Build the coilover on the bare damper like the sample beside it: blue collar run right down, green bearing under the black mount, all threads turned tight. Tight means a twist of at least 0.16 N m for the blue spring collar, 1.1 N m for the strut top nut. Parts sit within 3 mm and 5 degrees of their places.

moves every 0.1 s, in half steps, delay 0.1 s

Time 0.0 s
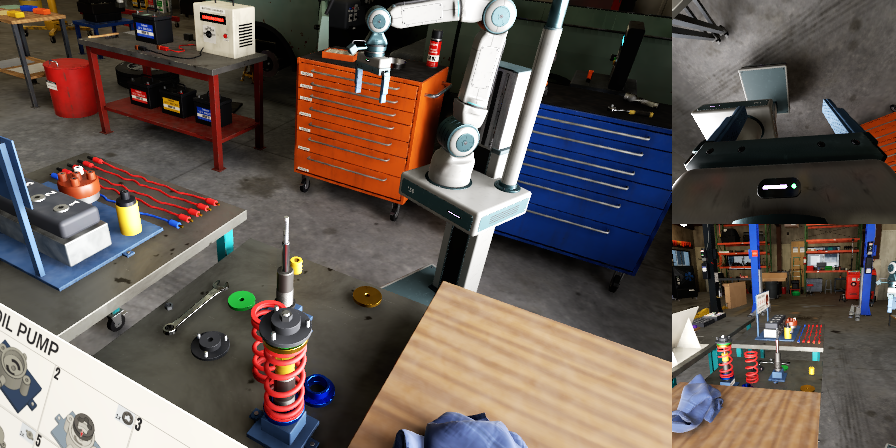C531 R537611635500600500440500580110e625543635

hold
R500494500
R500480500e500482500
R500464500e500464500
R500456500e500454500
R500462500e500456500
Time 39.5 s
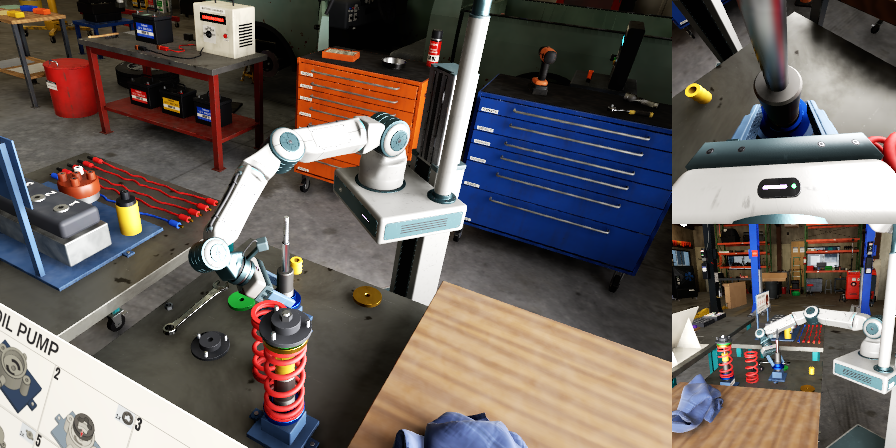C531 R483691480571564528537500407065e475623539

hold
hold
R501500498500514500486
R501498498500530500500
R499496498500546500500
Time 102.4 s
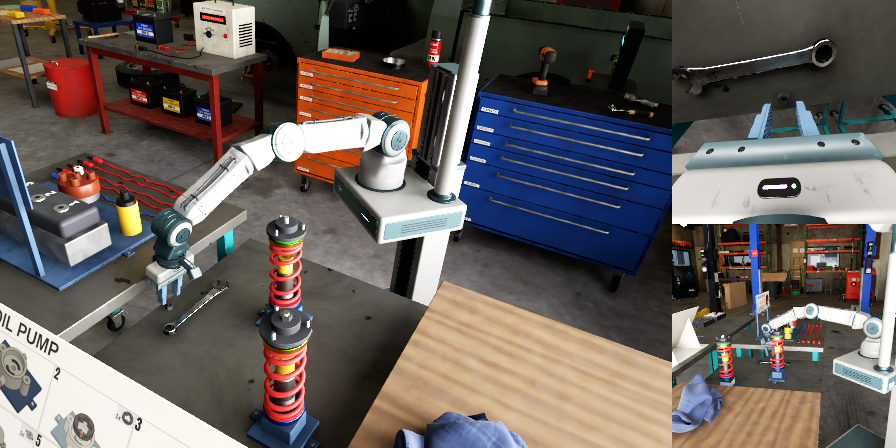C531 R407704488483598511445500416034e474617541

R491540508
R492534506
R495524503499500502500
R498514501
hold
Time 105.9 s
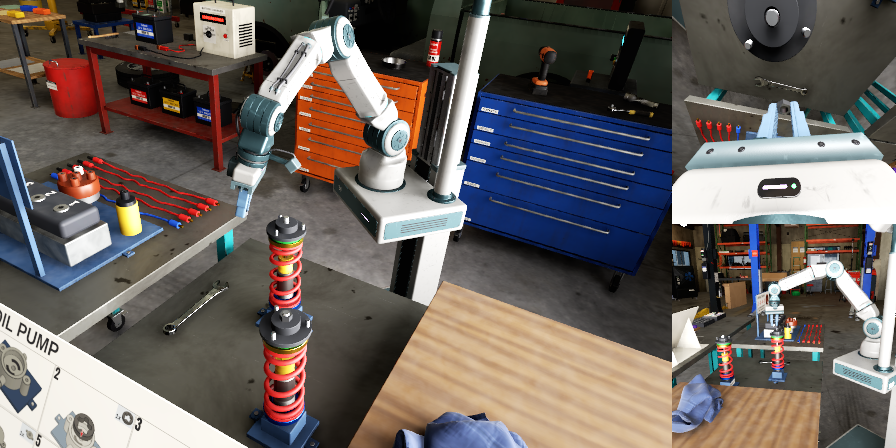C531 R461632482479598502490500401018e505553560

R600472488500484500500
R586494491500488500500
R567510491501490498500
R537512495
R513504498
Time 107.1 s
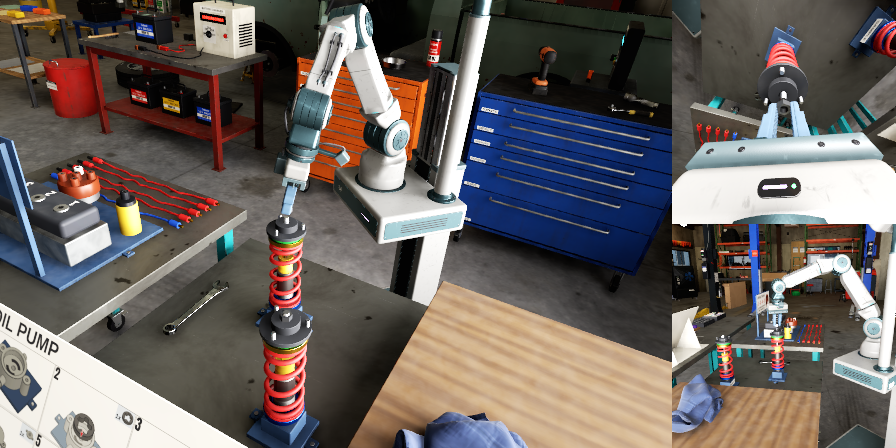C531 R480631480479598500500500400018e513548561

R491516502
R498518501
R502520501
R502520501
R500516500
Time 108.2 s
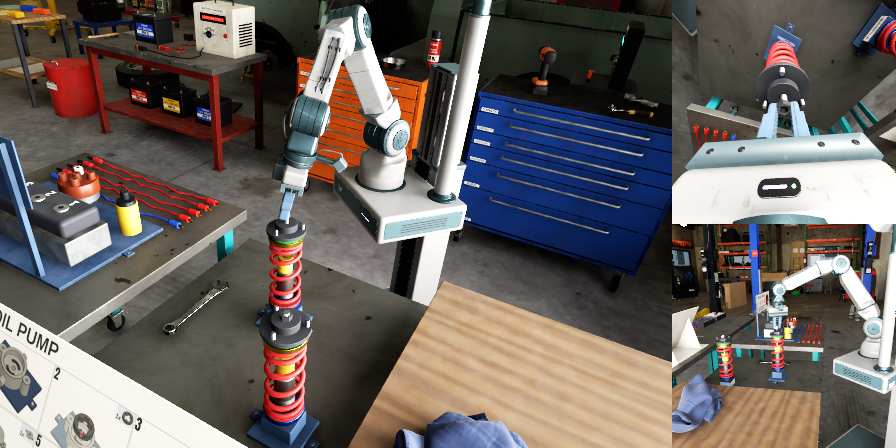C531 R480634480479598500500500400018e512548561

R502502499
R502508501
R500512500
R500512500
R500506500
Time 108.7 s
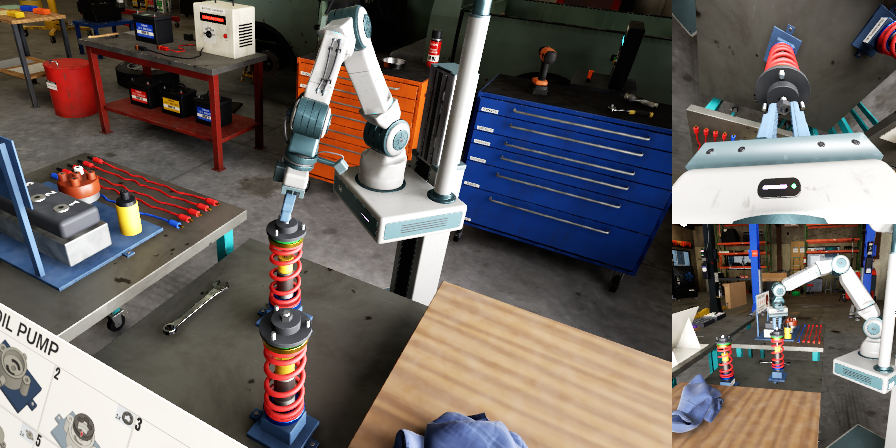C531 R480636480479598500500500400018e512549560

hold
hold
R498504499500516500500
R499504502500534500500
R499504502500554500500
R499504502500570500500
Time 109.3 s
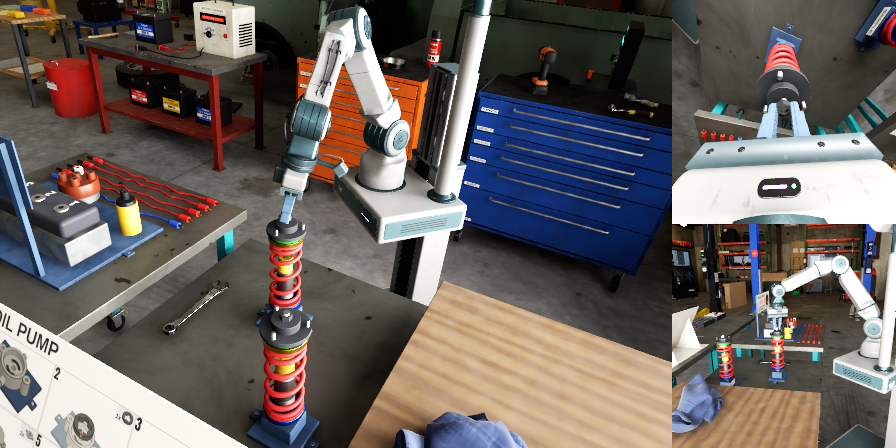C531 R480636480479598503484500401018e513550558

R499504502500582500500
R501504502501588498500
R501504502501590498500
R501504502500590500500
R502504501502590501500
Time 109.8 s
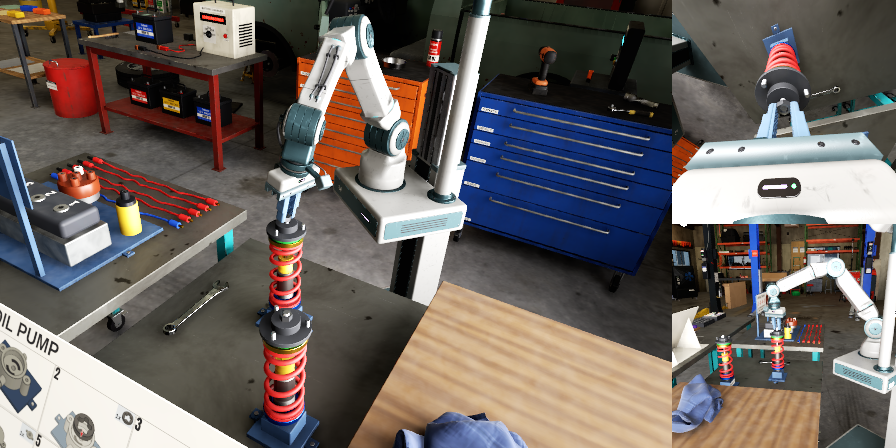C531 R481636480487598516421500438018e513553551

R502504501502590499500
R502504501501592498500
R502504501500592500500
R502504499500590500500
R502502499500590500500
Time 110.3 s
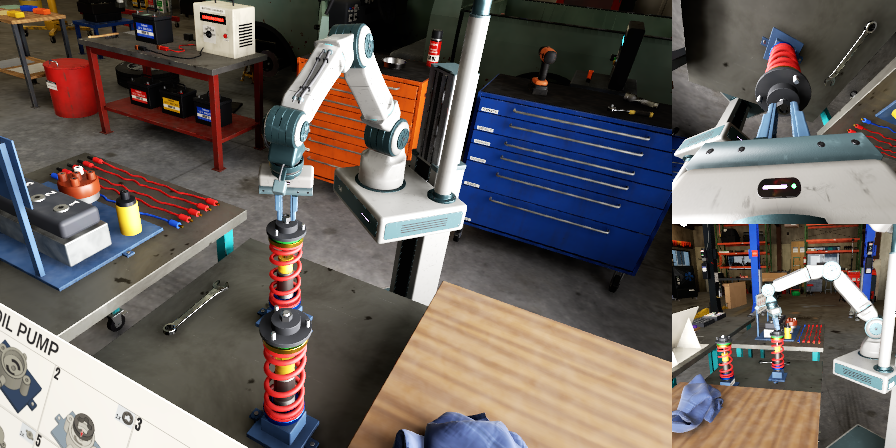C531 R481636481503598520401500515018e513556547

R502502499500590500500
R501502498501592498500
R501502498501592498500
R501502496500590500500
R501502496502590501500
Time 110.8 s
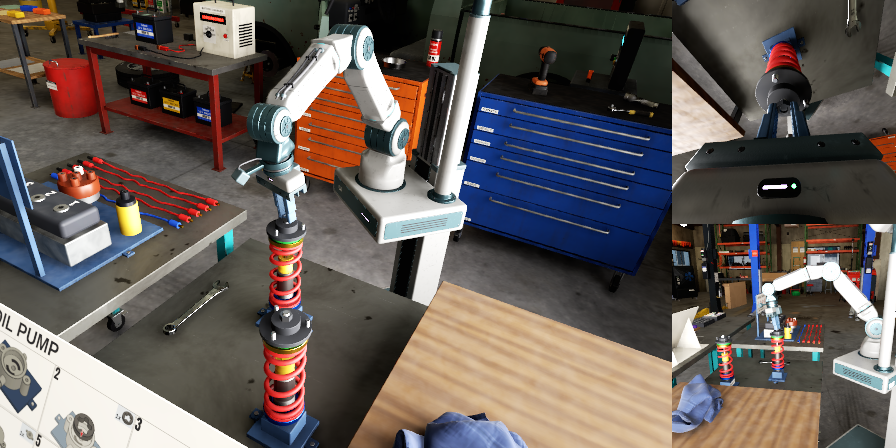C531 R482636480517598511443500582018e514555548

R499502496501590498500
R499502496500590500500
R499502496502590501500
R499502496500590500500
R497502497500590500500
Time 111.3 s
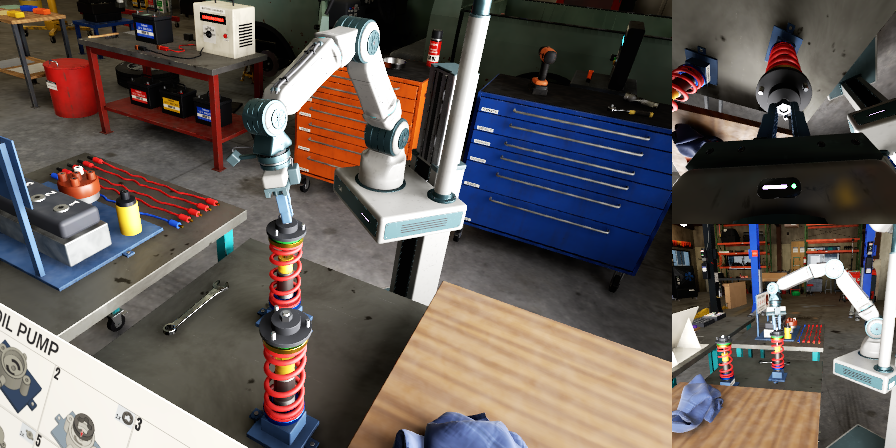C531 R482636480520598496520500598018e518551551

R497502497501588498500
R497502497500588500500
R497502497502590501500
R497502497502590499500
R496502499500590500500
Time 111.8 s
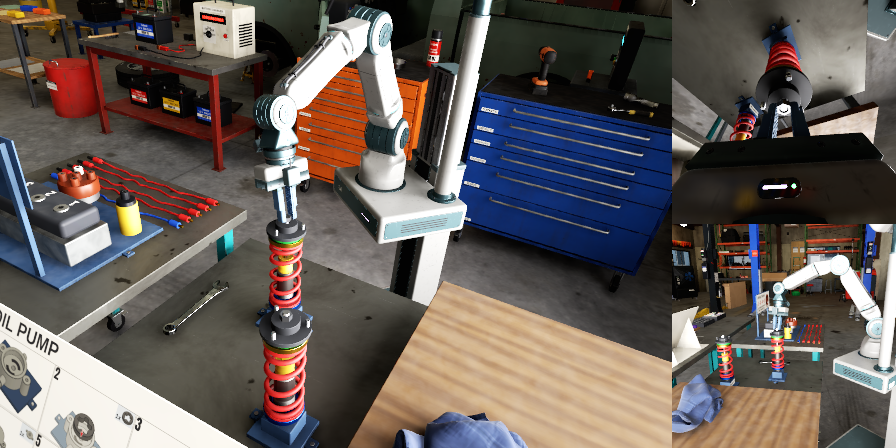C531 R482636479511598482585500553018e526546554

R496502499500588500500
R496502499501584498500
R496502499500576500500
R496502499500562500500
R496502499501546498512
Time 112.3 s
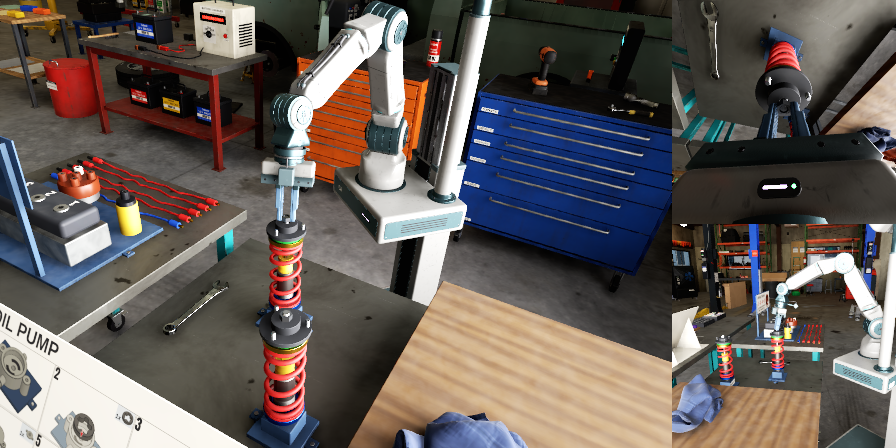C531 R481636479496598479598501481018e534544554

R498502499500526500500
hold
R501498502500500500500
R500498500500496500500
R500500500500482500500
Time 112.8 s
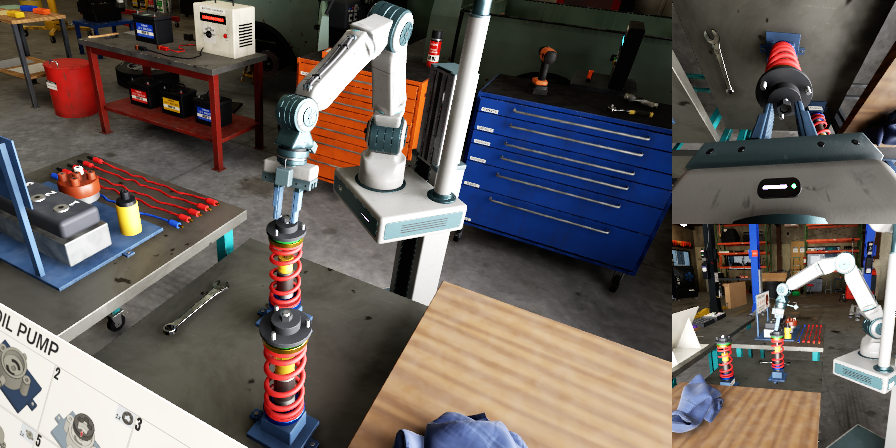C531 R481636479493598480594500466030e535544554

R500500500502462499500
R499500502502440499500
R500500500502424499500
R499500502504412501500
R499500502504406501500
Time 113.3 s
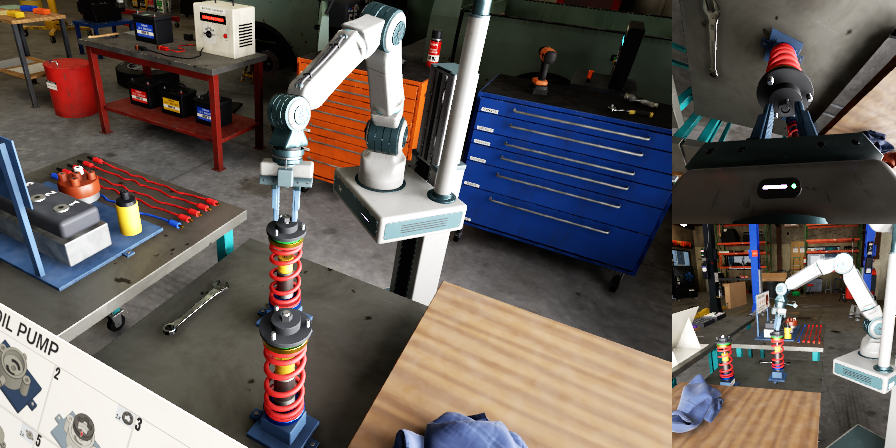C531 R481636479502598481599500513030e528546554

R500500500504402501500
R500500500501400502500
R500500500501400502500
R499500502501402502500
R499500502501402504500
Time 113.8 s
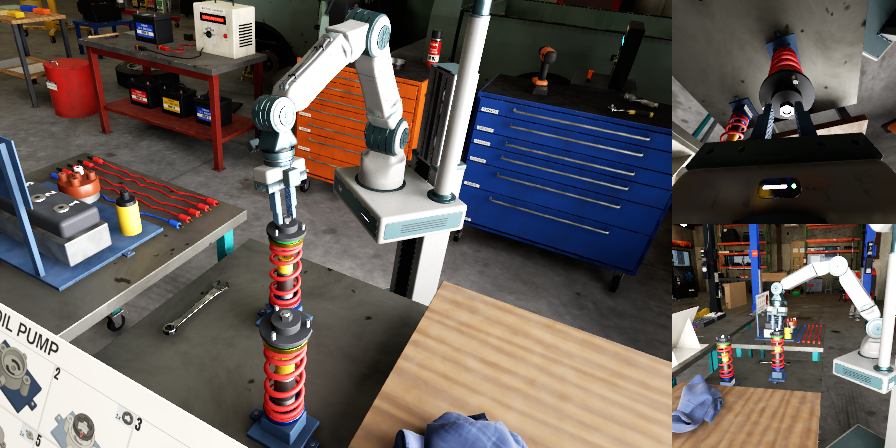C531 R481636479513599492552500585030e520550552

R501500502501402504500
R502500501501400504500
R500500500499400504500
R500500500499402504500
R501498502497402503500
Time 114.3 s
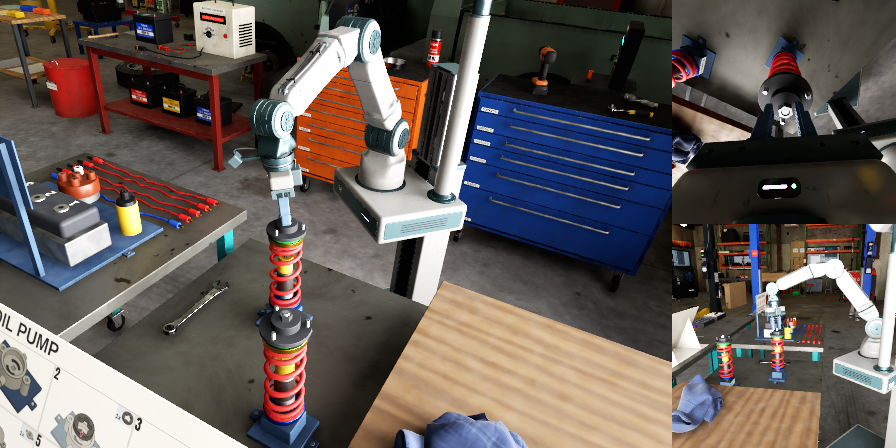C531 R481636479511599504466500594030e516553550

R502500501497402503500
R502500501497402503500
R501500502497402503500
R501500502496400501500
R499500502496400501500
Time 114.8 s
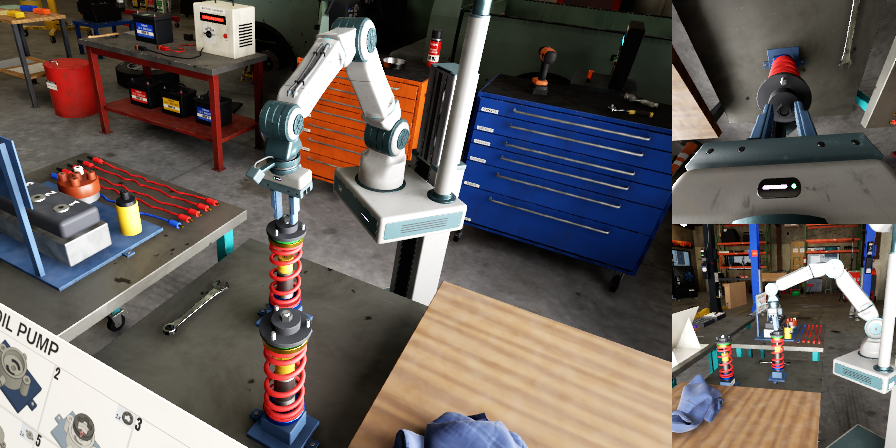C531 R481636480502600508405500532030e514552552

R500500500496402501500
R500498500496402501500
R502498501496402499500
R500500500495402496500
R499502502497402497500
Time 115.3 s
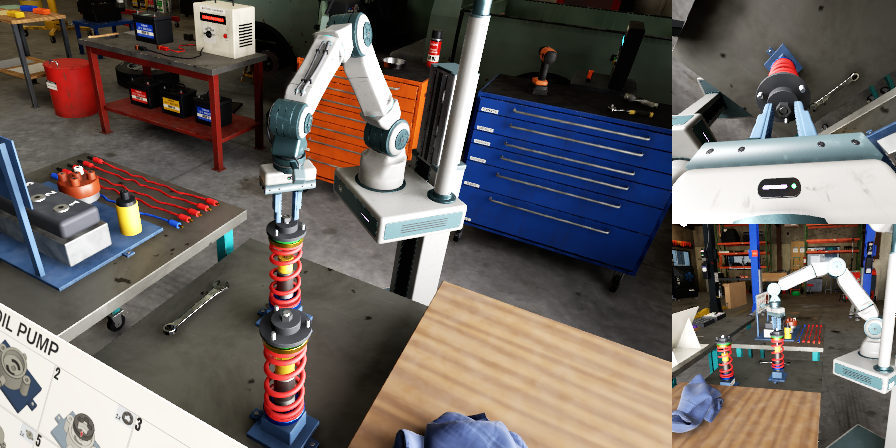C531 R481636480497600504416500446030e511551556

R499500502497402497500
R500498500497402497495
R500500500497406497500
R500500500499414498500
R500500500499432498500
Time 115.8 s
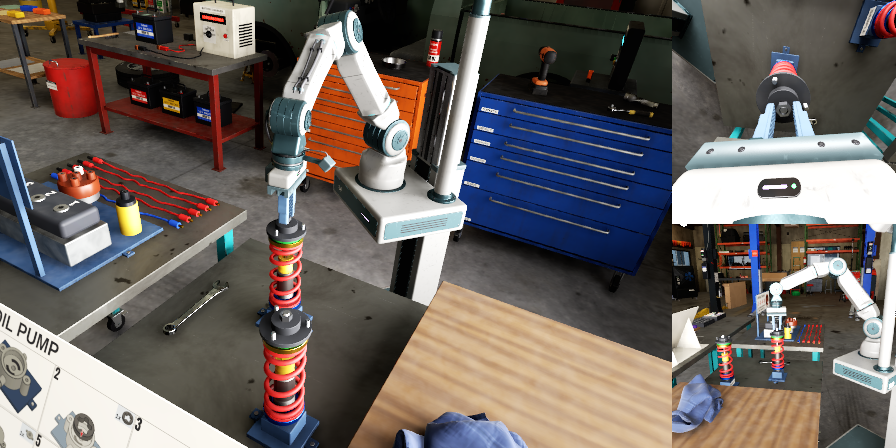C531 R481636480499600500487500401025e505552560

R500500500501450498500
R499500502501472498500
hold
hold
R500500500
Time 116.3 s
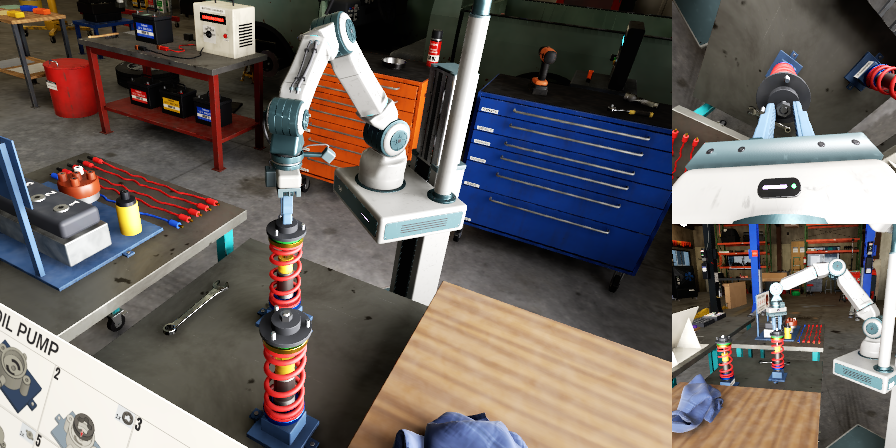C531 R481636480500600500518500402025e503553561

R500500500500500500490
R500500500
R500500500499508502500
R501500498500546500500
R501502498500586500495
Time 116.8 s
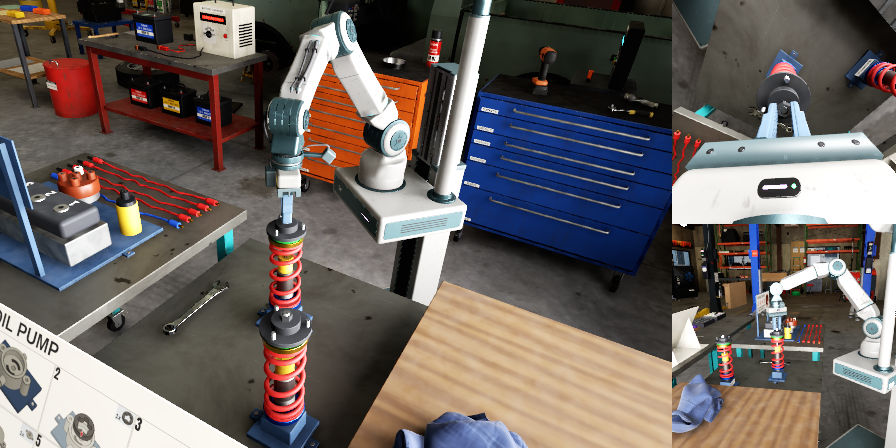C531 R481636480500600500496500400018e504553561

R501502498500606500500
R501502498500612500500
R501502498500612500500
R501502498500612500500
R501502498500610500500
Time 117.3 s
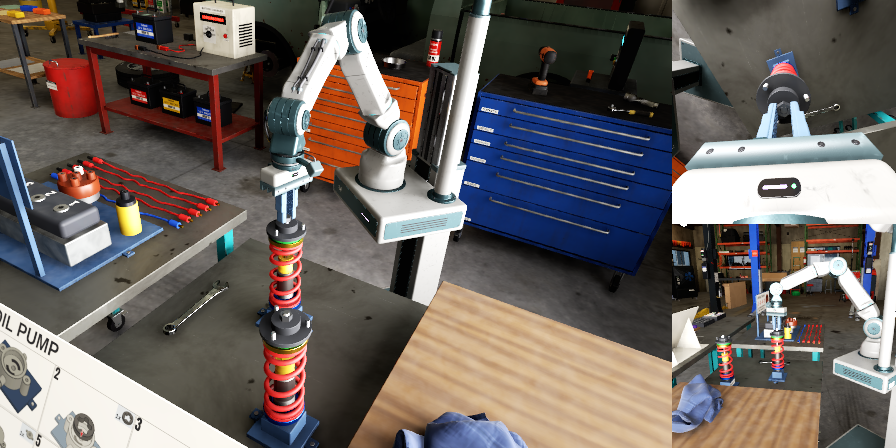C531 R481636480499600500419499441018e511550558

R499502498501610498500
R499502498501612498500
R499500498500612500500
R499500498500612500500
R499500498500610500500
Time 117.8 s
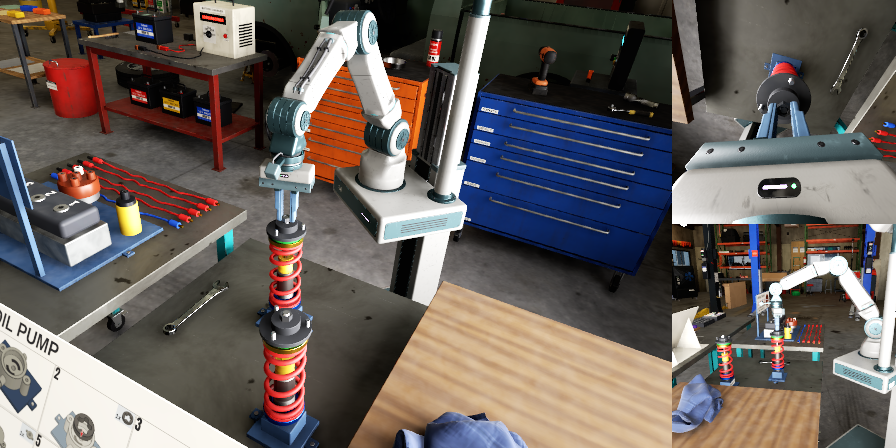C531 R481636480500600500411500546018e516549555

R499500498500610500500
R499500498501612498500
R499500498501612498500
R499500498500612500500
R499500498500612500500
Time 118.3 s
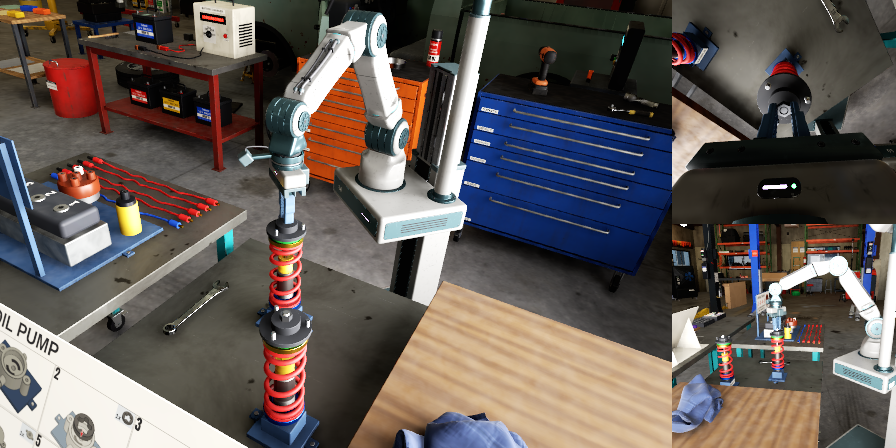C531 R481636480500600500481500598018e522549552

R499500498500610500500
R499500498500610500500
R499500498500612500500
R498500499500612500500
R498500499500612500500
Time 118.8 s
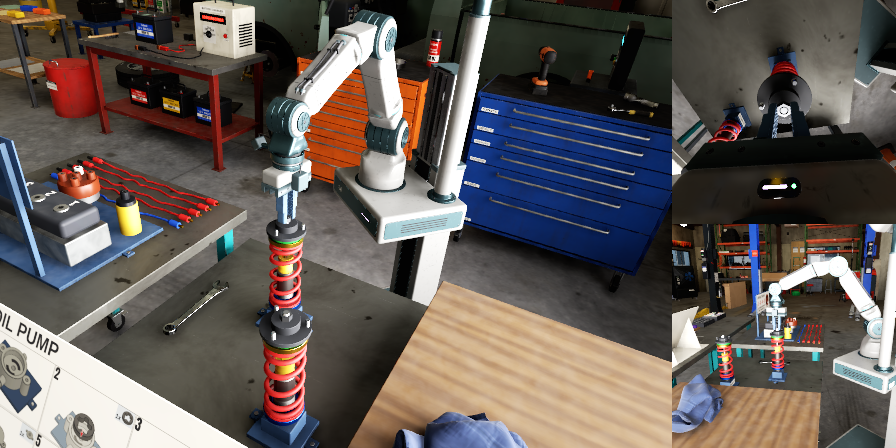C531 R481636480500600500573501568018e527549549

R498500499500612500500
R498500499501610498500
R498500499501610498500
R498500499500604500512
R498500499500568500500
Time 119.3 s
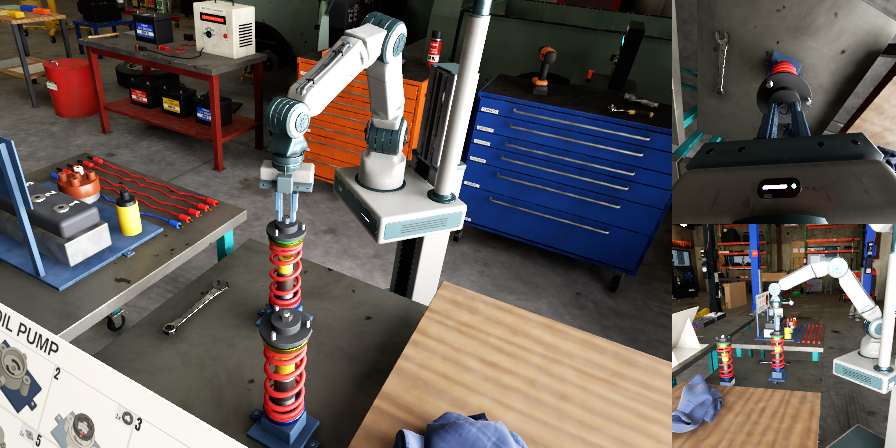C531 R481636480500600499597500477030e532550546

hold
R500500500
R500500500500492500500
R500500500500454500500
R500500500500414500500
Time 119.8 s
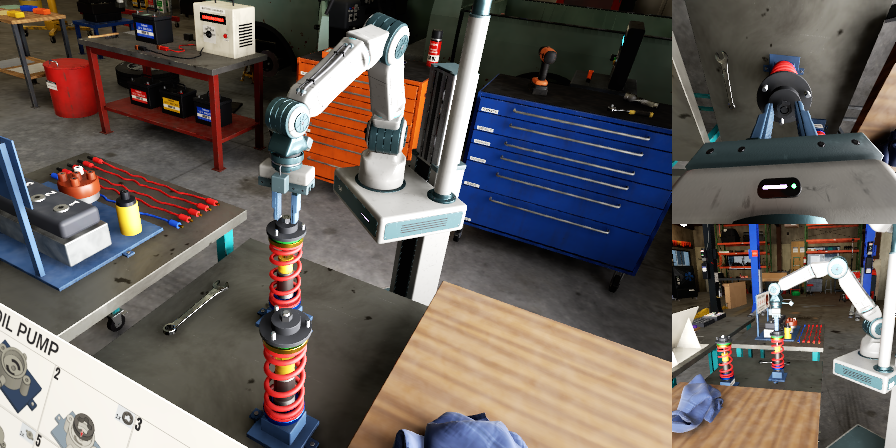C531 R481636479500600500598500478030e532550546

R500498500500394500500
R500498500500390500500
R500500500500388500500
R499500502500388500500
R499500502500390500500
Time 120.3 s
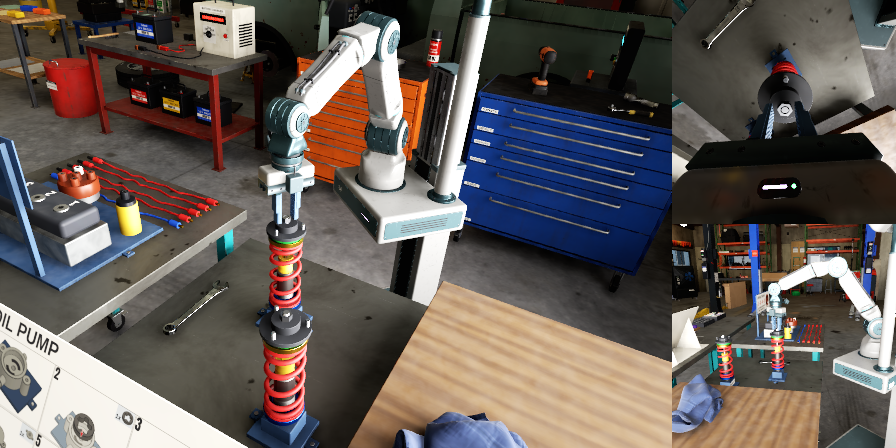C531 R481636479500600500572500569030e527549549

R500500500500390500500
R500500500498388499500
R500500500498388499500
R501498502500390500500
R502500501499390502500
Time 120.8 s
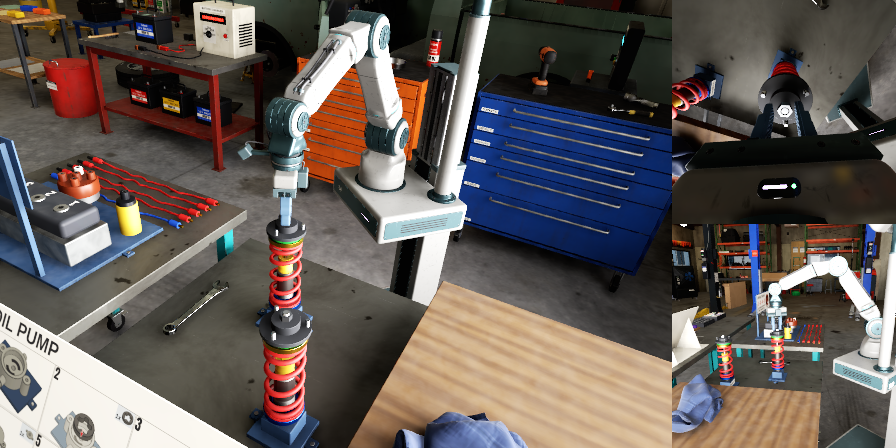C531 R481636480500600500480500598030e521549552

R500500500500388500500
R499500502500388500500
R500500500500390500500
R500500500500390500500
R500500500500388500500
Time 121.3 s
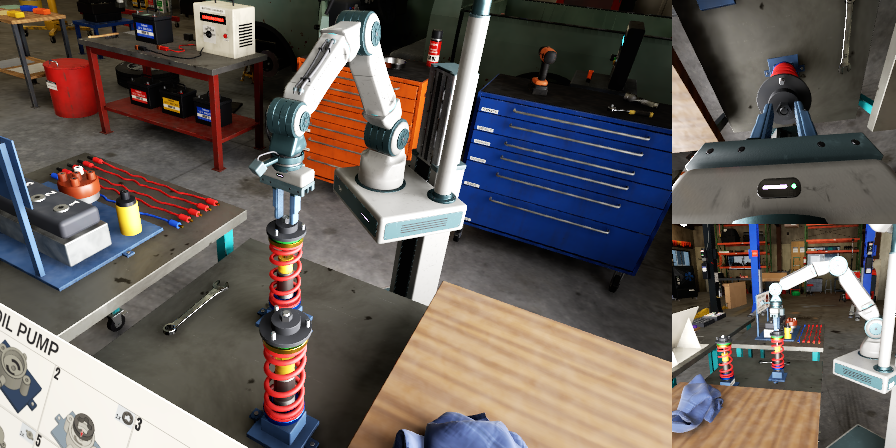C531 R481636479500600500407500536030e516549555

R500500500498388499500
R500500500498388499500
R499498502500390500495
R500500500499390502500
R500500500499390502500
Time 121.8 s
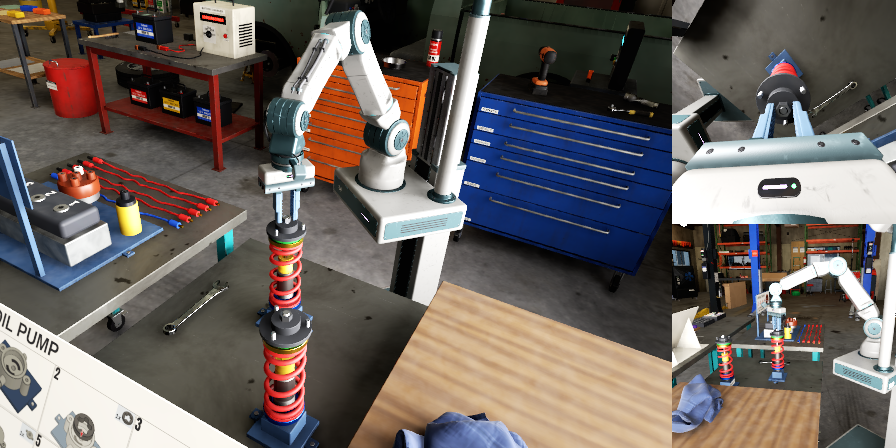C531 R481636479499600500426499432025e510551558

R500500500500388500500
R500500500500388500500
R500500500498388499500
R501498502498396499500
R499500502500434500500
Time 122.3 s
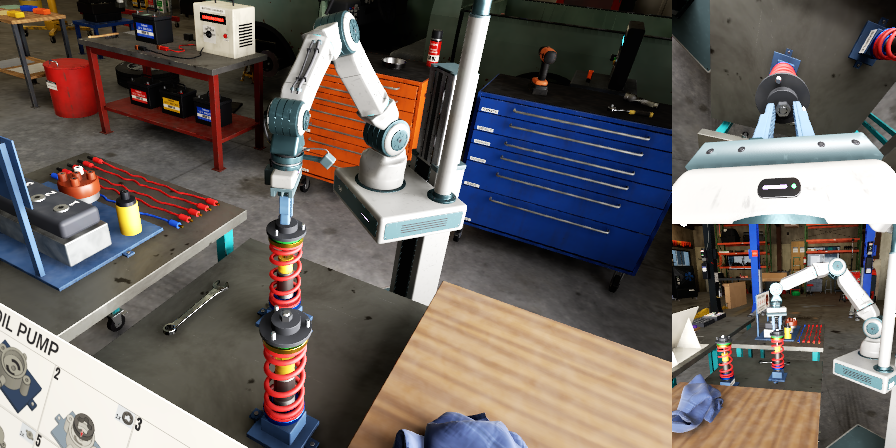C531 R481636480500600500507500400025e504553561

R500500500
R500500500500496500500
hold
hold
R500500500500502500489
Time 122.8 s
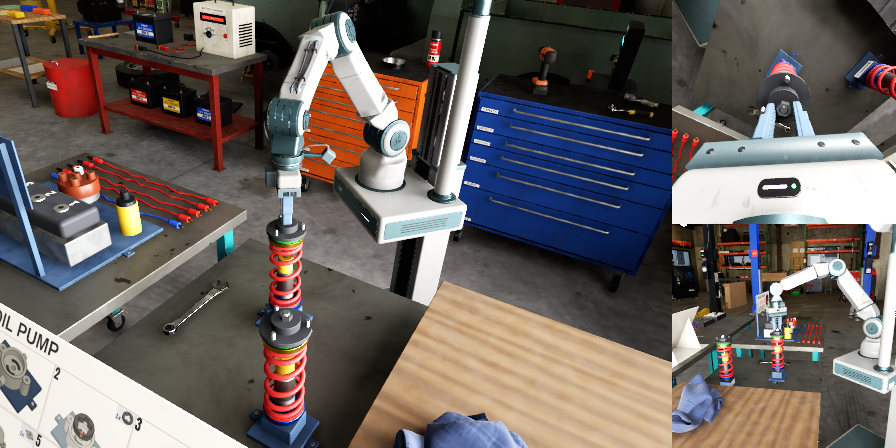C531 R481636480500600500518500402025e503553561

R500502500500508500500
R500502500500544500500
R500502500500586500500
R501502498500608500500
R501502498500610500495
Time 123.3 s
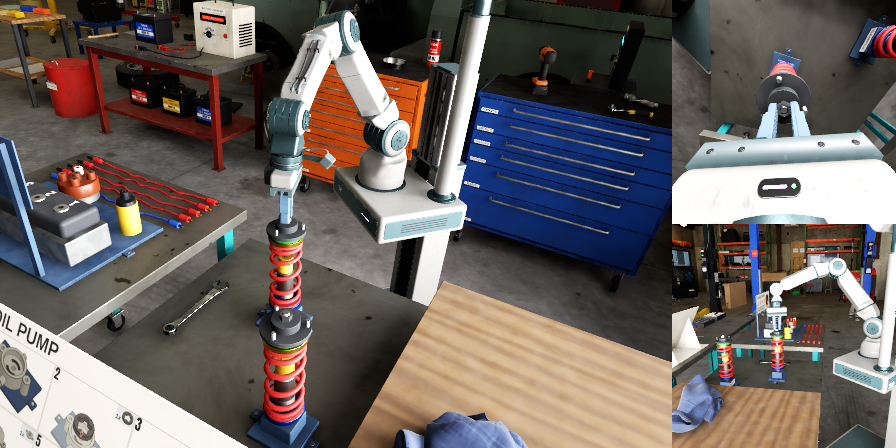C531 R481636480500600500467500406018e506552560

R501502498502610499500
R501502498501612498500
R501502498500612500500
R501502498500612500500
R499502498500610500500
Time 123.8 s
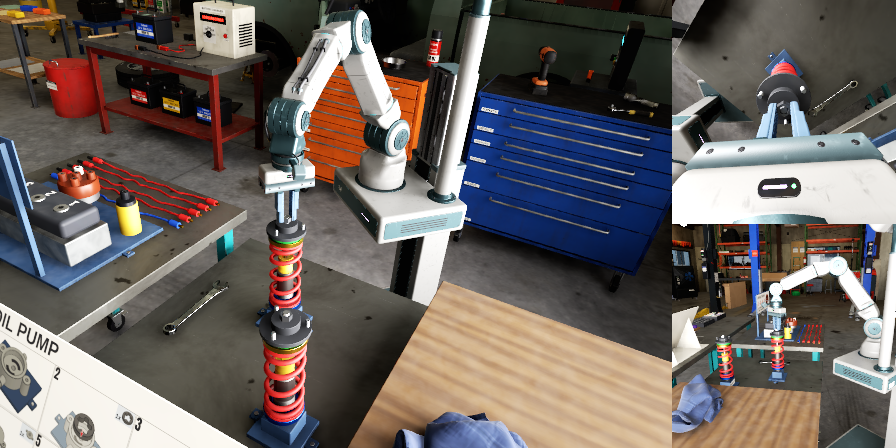C531 R481636480500600500403500477018e513550557

R499502498500610500500
R499502498501612498500
R499502498501612498500
R499502498500612500500
R499502498500610500500
